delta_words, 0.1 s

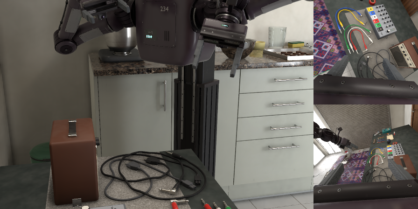R -149 55 1201, 47 27 -84, -88 25 -41, 110. L 143 173 914, -29 82 -49, -94 -17 29, 85. Camera 505, 0 28 96, 100 0 0

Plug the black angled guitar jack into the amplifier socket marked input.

R right 0 tipaway 0 L left 14 down 46 near 22 tipnear 1 tipright 2 close 8
